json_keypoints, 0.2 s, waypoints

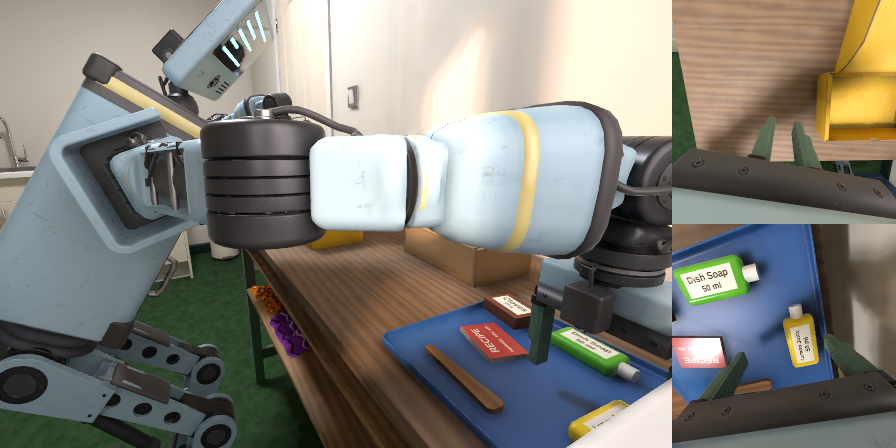R 460 -694 45, -1 -1 -100, -5 -100 1, 106. L 475 255 180, 18 0 -98, -24 -97 -4, 24. Base. Camera 111 -840 297, 41 87 -26, 90 -43 -3
{"right": {"points": [461.3, -693.3, 164.5, 463.9, -631.3, 44.0, 457.1, -757.1, 45.0]}, "left": {"points": [453.5, 255.2, 298.3, 469.8, 233.4, 179.3, 480.5, 276.1, 181.1]}, "base": [0.0, 0.0, 0.000]}

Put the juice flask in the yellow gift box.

{"right": {"points": [459.9, -692.9, 151.6, 462.9, -630.9, 31.1, 455.3, -756.7, 32.1]}, "left": {"points": [453.4, 255.2, 298.3, 469.7, 233.4, 179.4, 480.4, 276.1, 181.2]}, "base": [-0.1, 0.0, 0.000]}
